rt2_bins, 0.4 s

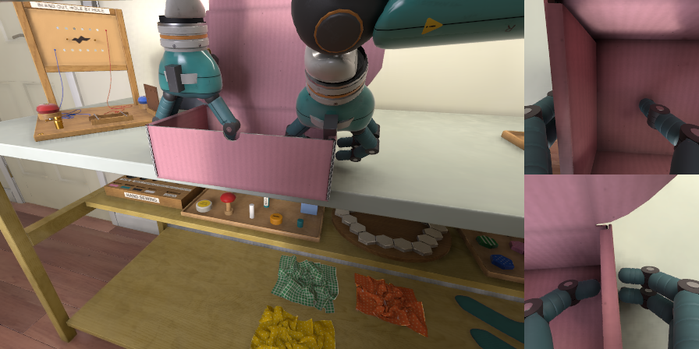R 571 30 801, 67 -3 -74, -1 -100 3, 18, tips 0 -20 129, 12 15 130, -12 15 130. L 519 234 802, 15 6 -99, -1 -100 -6, 64, tips 0 41 145, 12 -40 147, -12 -40 146. Base. Head 17 25. Camera 180 26 936, 86 26 -43, 29 -96 0

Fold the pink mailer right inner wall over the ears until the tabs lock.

0 128 131 143 132 136 130 220 128 130 128 128 127 128 128 128 128 130 127 131 125 126 129 127 128 127 127 128 128 128 128 128 128 128 128 128 128 128
